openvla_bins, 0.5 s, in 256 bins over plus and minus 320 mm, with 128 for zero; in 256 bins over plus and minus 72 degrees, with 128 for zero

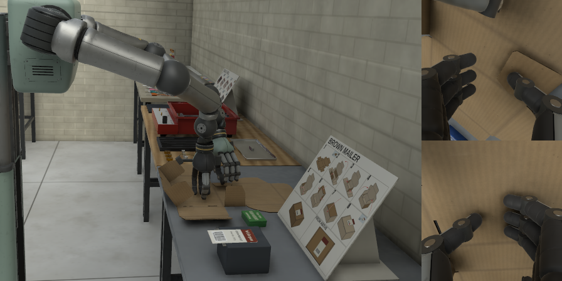R -27 179 1744, -4 97 24, -18 -25 95, 27, tips 0 -22 142, 23 23 144, 0 23 144, -23 23 145. L 56 136 1831, 18 97 -16, -47 23 85, 39, tips 0 29 145, 23 -28 146, 0 -28 146, -23 -28 147. Base. Camera 1415, 5 -97 -24

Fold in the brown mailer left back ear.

128 128 128 128 128 128 79 128 128 128 128 128 128 128 128 128 128 128 128 128 125 129 128 128 128 80 128 128 128 128 128 128 128 128 128 128 128 128 128 128 128
